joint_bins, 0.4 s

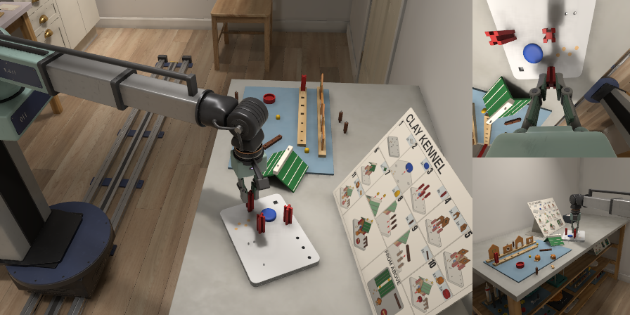R joints 20 91 203 193 0 -91 43, 854 -296 75, 0 0 -100, -89 -46 0, 15. Torso joints 615. Camera 936 -1012 826, -12 74 -66, 99 12 -4

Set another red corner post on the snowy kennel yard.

128 127 128 128 128 129 128 25 128
